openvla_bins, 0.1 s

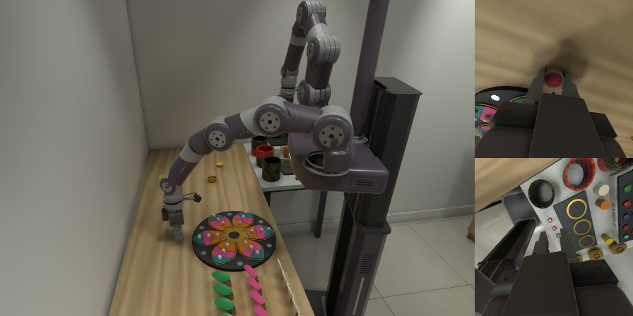R 230 -182 1415, 0 90 44, 10 -44 89, 26. L -223 283 1117, 1 90 44, -28 -42 86, 37. Base. Camera 1574, 0 -89 -45

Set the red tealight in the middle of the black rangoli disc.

128 128 128 128 128 128 70 128 128 128 128 128 128 94 128 128 128
